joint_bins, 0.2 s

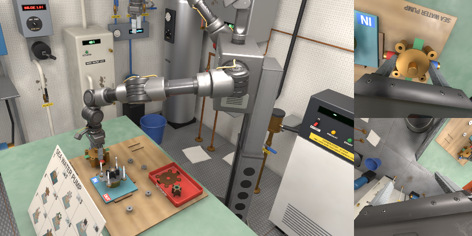R joints 141 7 -141 64 -85 62 125, 573 -241 543, 0 0 -100, 0 100 0, 110. L joints 84 12 -121 42 -63 19 -12, 661 265 65, 0 0 -100, 68 -74 0, 82. Torso joints 885. Base. Camera 236 1295 909, 4 -86 -51, -99 -9 7

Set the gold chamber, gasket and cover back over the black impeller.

128 129 129 129 128 127 129 255 131 131 130 134 126 126 130 162 128 128 128 128
